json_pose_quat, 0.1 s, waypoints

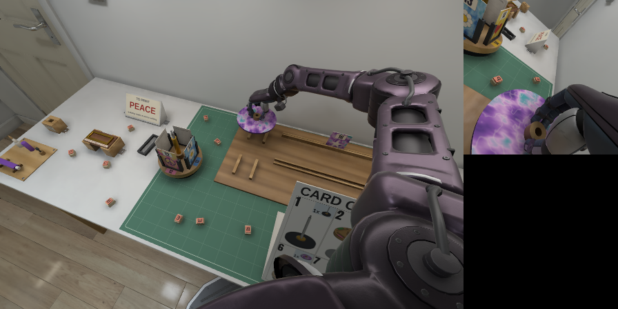R 566 -349 916, 1 0 -100, 84 54 1, 18, tips 13 23 105, 20 53 105, 5 54 105, -8 33 49, -18 33 45. Base. Head -26 54. Camera 117 -36 1428, 53 -25 -81, -44 -90 0
{"arm": {"position": [0.566, -0.349, 0.916], "rotation": [0.003, 0.480, 0.877, 0.003], "gripper": 0.018, "thumb": [0.013, 0.023, 0.105], "index": [0.020, 0.053, 0.105], "middle": [0.005, 0.054, 0.105], "ring": [-0.008, 0.033, 0.049], "little": [-0.018, 0.033, 0.045]}, "base": [0.000, 0.000, 0.000], "head": [-0.451, 0.940]}

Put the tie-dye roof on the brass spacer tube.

{"arm": {"position": [0.577, -0.210, 0.986], "rotation": [-0.002, 0.474, 0.881, 0.002], "gripper": 0.004, "thumb": [0.014, 0.037, 0.101], "index": [0.019, 0.046, 0.104], "middle": [0.006, 0.048, 0.103], "ring": [-0.008, 0.034, 0.048], "little": [-0.018, 0.034, 0.044]}, "head": [-0.449, 0.939]}
